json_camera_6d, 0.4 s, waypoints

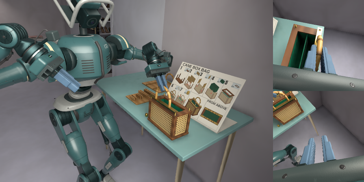R -190 -15 535, 68 64 36, 12 39 -91, 17. L 130 -13 813, 31 93 -21, -86 18 -47, 11. Base. Camera 1321, 2 -92 -40
{"right": {"position": [-0.190, -0.015, 0.535], "rotation": [0.721, -0.666, -0.190, 0.117, 0.387, -0.914], "gripper": 0.017}, "left": {"position": [0.130, -0.013, 0.813], "rotation": [0.396, -0.325, -0.859, -0.865, 0.183, -0.468], "gripper": 0.011}, "base": [0.000, 0.000, 0.000]}

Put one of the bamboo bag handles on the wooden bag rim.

{"right": {"position": [-0.190, -0.015, 0.535], "rotation": [0.721, -0.667, -0.190, 0.117, 0.387, -0.915], "gripper": 0.017}, "left": {"position": [0.130, -0.009, 0.813], "rotation": [0.395, -0.325, -0.859, -0.865, 0.184, -0.467], "gripper": 0.000}, "base": [0.000, 0.000, 0.000]}
